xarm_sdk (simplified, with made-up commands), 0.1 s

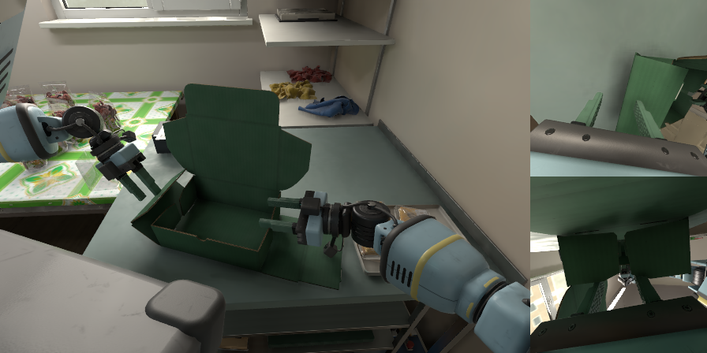R 517 -105 82, 1 99 -16, -99 -1 -10, 52. L 507 213 68, 0 -52 -86, -1 -86 52, 55. Base. Camera 115 -225 503, 76 24 -61, 30 -95 -1
right.set_servo_cartesian([517.0, -104.6, 82.3, -146.6, 79.3, -56.7])
right.set_gripper_position(398)
left.set_servo_cartesian([507.1, 212.9, 68.2, 148.8, -0.2, -0.5])
left.set_gripper_position(426)
base.move(0.0, 0.0, 0.0)

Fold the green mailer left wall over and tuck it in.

right.set_servo_cartesian([517.1, -105.8, 64.5, -155.1, 78.5, -65.2])
right.set_gripper_position(427)
left.set_servo_cartesian([507.7, 184.3, 75.6, 143.7, -0.2, -0.5])
left.set_gripper_position(429)
base.move(0.0, 0.1, 0.0)
